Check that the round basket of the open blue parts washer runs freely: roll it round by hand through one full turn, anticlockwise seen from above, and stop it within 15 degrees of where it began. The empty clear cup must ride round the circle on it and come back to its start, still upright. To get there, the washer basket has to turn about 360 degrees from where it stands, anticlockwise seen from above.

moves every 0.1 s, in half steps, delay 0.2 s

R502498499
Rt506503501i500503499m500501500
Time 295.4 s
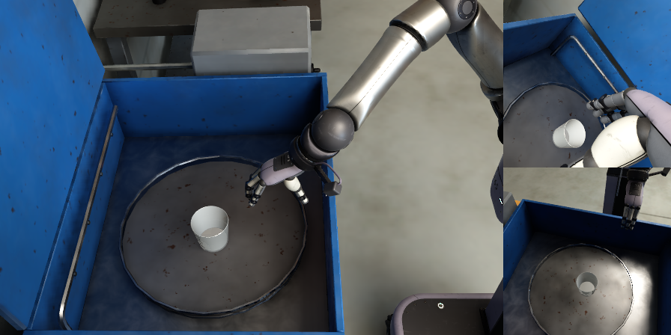C550 R499717410500600500400500503081t513490603i518589604m503590605r489590602e576648458

Rt531522501i501508497m500508499r500503499
Rt549548489i503521488m500519496r499511496
Rt543570472i504527481m500530487r497524487
Rt511576460i504523481m500529483r496526483
Rt490555468i502514486m500516489
Rt483530481i501505494m501508492r498510491
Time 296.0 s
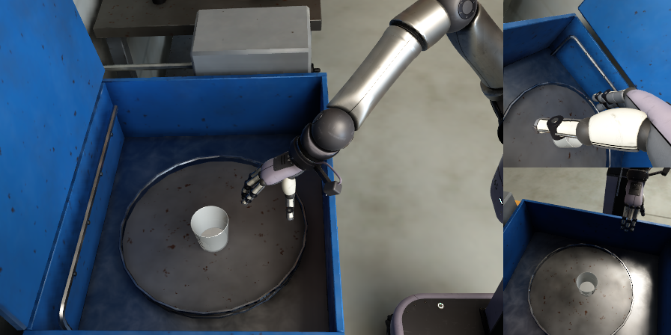C550 R499717410500600500400500503058t565543589i521612591m503614598r488607595e576648458

R501500498t488512493m501505495r499505495
Rt492505498i500502497
R491512498499498498500
R478532502500496494500
R460560504501492489500
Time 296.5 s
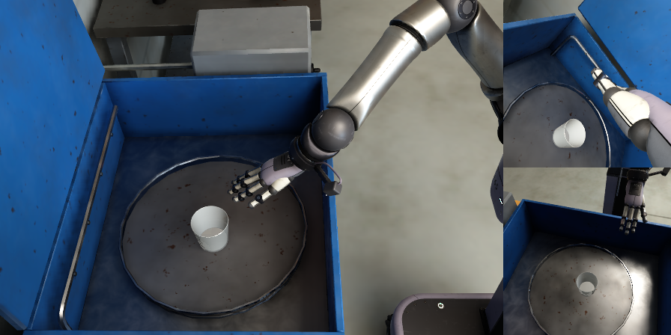C550 R499717410500600500400500503024t549586563i522618585m504629585r485622582e575648458

R444586506500490485500
R437604506500488484500
R439616505500488484500
R446620506500490485500
R454622506501490487500e446598481
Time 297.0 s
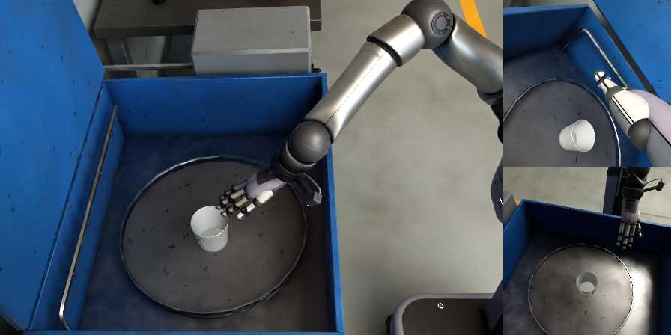C550 R490732411509600500400509497024t546587563i522618585m504629585r485622582e562662458

R460624504501492489500
R466626503502492491500
R472628503500494494500
R478630502501496496500
R484630502501498496500
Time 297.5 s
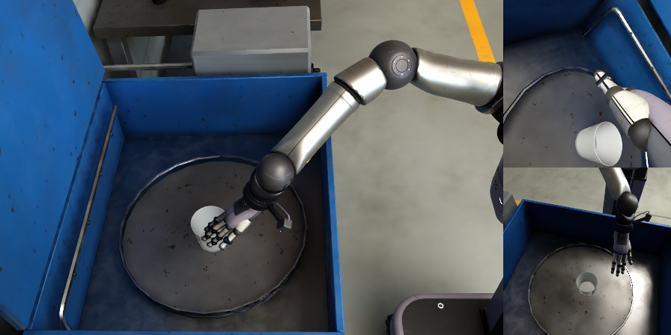C550 R481757412518598502402518491024t546587563i522618585m504629585r485622582e553684454

R487630499499498498500
R492618500
R496598499
R499572498
R502548499
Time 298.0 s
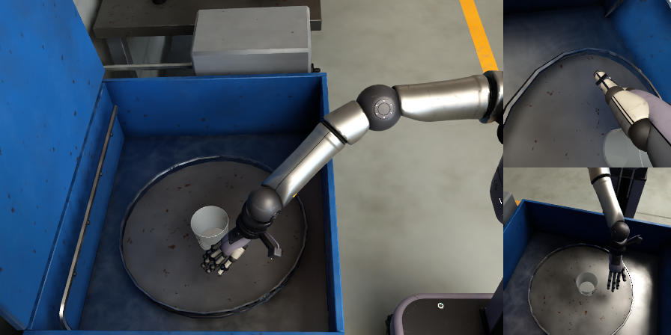C550 R478783412521598502403521489024t546587563i522618585m504629585r485622582e550705449

R502528499
hold
hold
hold
hold
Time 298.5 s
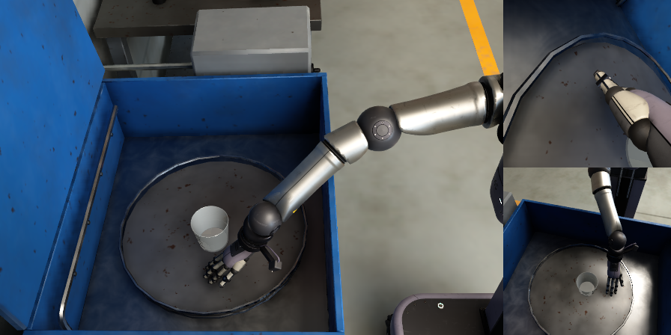C550 R478792412520598502403521489024t546587563i522618585m504629585r485622582e551711447

hold
hold
R501496498
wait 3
R502500499
R504514499502500499500
R504528499
R504534499
R504534499
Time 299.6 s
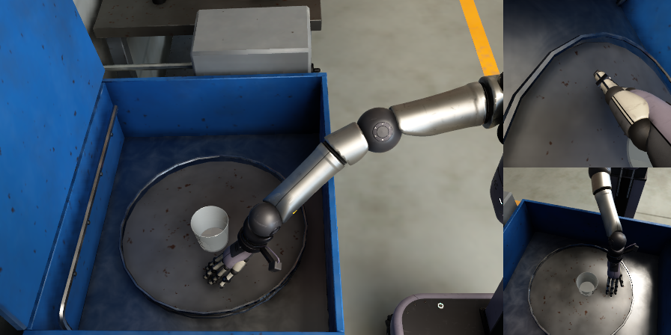C550 R478793412521598503403521489024t546587563i522618585m504629585r485622582e551713446

R510526497501500498500
R520516497500502492500m500497504
R536510495500504485500i501501498m500496505
R550506495501508479500m501496505
R567506497503510472500i502500499r501498502
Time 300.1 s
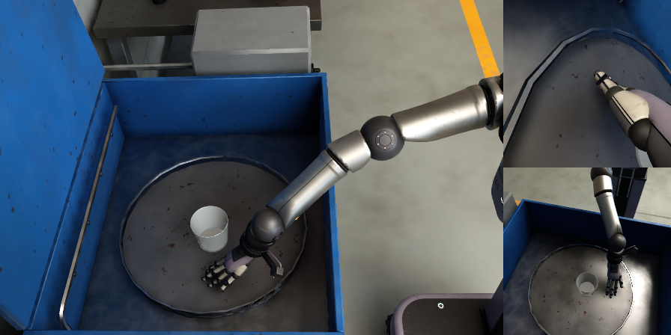C550 R479796412519598502402520490028t546587563i521621581m503634579r485623580e552714445

R581506502502514468500i502497502m501492510
R595504515503516462500i502497502m500490512r501497503
R605502529502518460500i503499499m499489514r500496504
R605504545502520458500i503499499m498488515
R599504563502518458500i503500498m497486516r500497503
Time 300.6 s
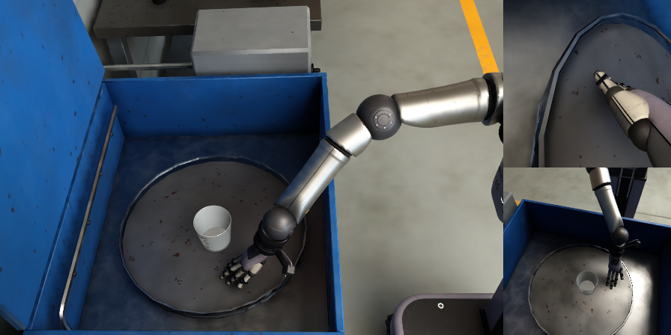C550 R491794412531595500405531498028t546587563i521621581m506635576r486624579e550706450

R587504579500518461500i503500498m496486517
R574506594499516463500i502501496m495485519r500495505
R561510606500514467500m493484519r500495506
R545514617501512473500i501502495m490485518r500497504
R528518623i499501499m487485518r500498503
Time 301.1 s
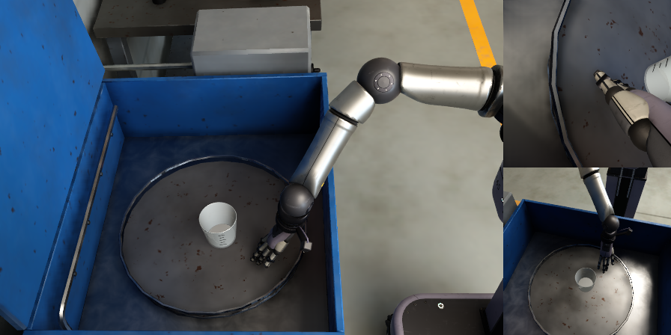C550 R508790427545589495411545507027t546587563i524620580m516633579r485620583e552692467

R513522629504506483500i498500501m485484518
R495526632503502487500m484484516r500502498
R482530629504498493500i498498503m485486513r500503497
R466532624503496497500m487486512r500503497
R456532617505492503500i499499502m489485511
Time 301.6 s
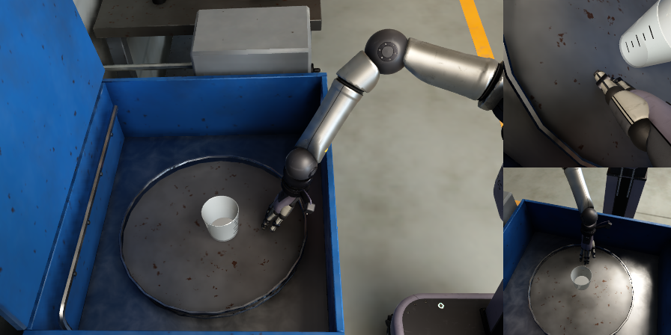C550 R509788448544590494411544508025t546587563i523621580m508628587r485619584e556690480

R443532608504488507500i500501500
R436530595503486512500i500501500m493485512
R432526582502486514500
R437524566502488514500i500500499m495486511
R443518550501490512500m496487510
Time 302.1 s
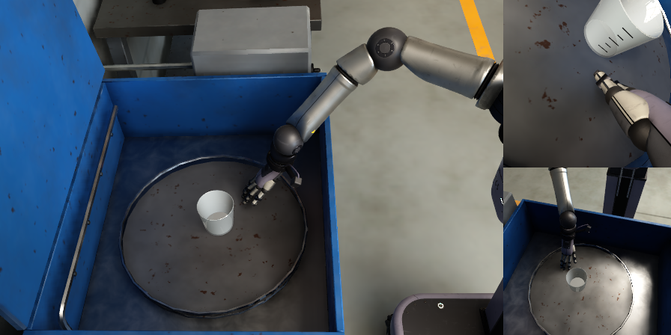C550 R494792470530595500405530500024t546587563i523621581m498627587r485622582e559698490

R453516535501492510500i500501498m497489509
R467514525500496506500i500501499m498491508
R477512516499498502500i500502498m498493506
R490512509500500500500m500493506
R497510505i500502498m499496503
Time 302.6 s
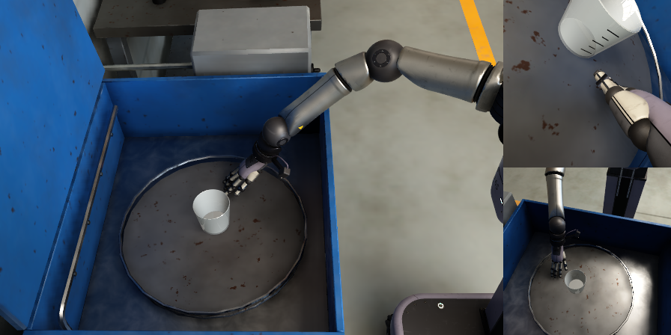C550 R484793477519598502402519493022t546587563i522620582m499622592r485622582e560705490

Rm499497503
Rm500497503
Rm500498503
Rm500496504
R499498498500500500500m500498501
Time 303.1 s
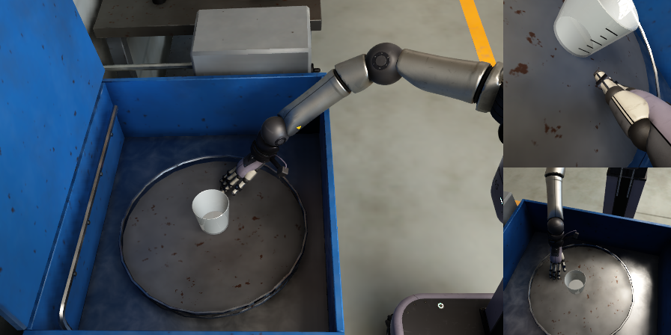C550 R483794477518598502402518493023t546587563i522621581m502625590r485622582e559706490

R503484497501500496500m500499501
R509466496500502494500m501499500
R525436485m501499501
R542410471m501503496
R563400455499500496500m501505495
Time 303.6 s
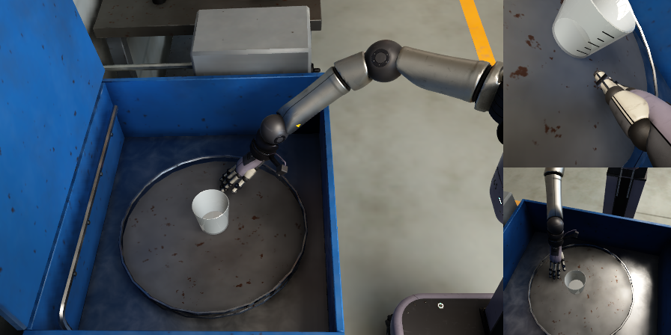C550 R484790477520598502402520493023t546587563i522621581m503624591r485622582e560702491

R580406440
R586420426501500496500
R587432413501500496500
R572446397501500496500
R554460383501498496500
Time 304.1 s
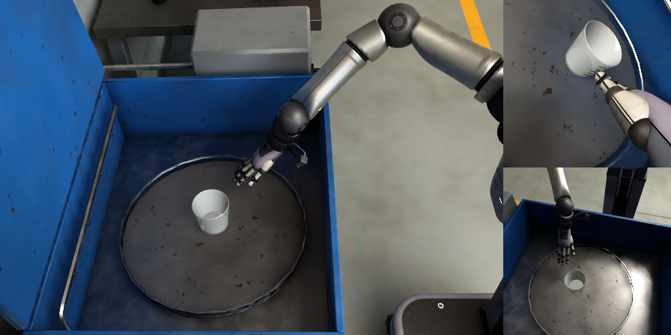C550 R498772465522598502403522493025t546587563i522621581m504629586r485622582e567683496

R519478375500498494500
R485494372
R452510378
R431524386499500496500
R418538397499500496500
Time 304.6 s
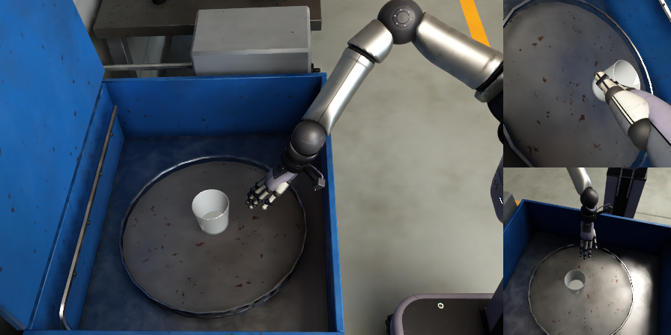C550 R501768441525597503403525493025t546587563i522621581m504629586r485622582e561678483

R410550408
R413568421499500498500
R419582434
R442584453
R463576470
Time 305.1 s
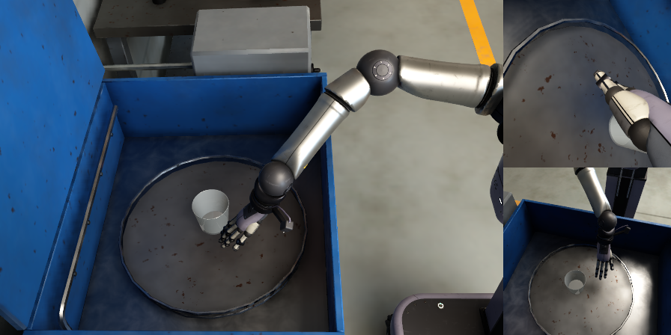C550 R484778423528596503404528493025t546587563i522621581m504629586r485622582e551697463

R484558486
R495540495
R498524499
hold
hold
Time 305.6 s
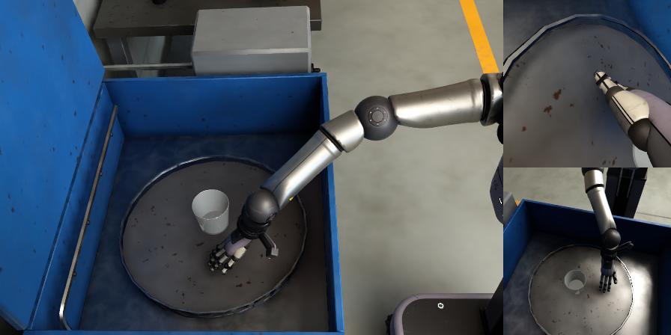C550 R480790419527596502404527493025t546587563i522621581m504629586r485622582e551711453

hold
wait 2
R502510499
R500520500
R499528498500498500500
R499528498
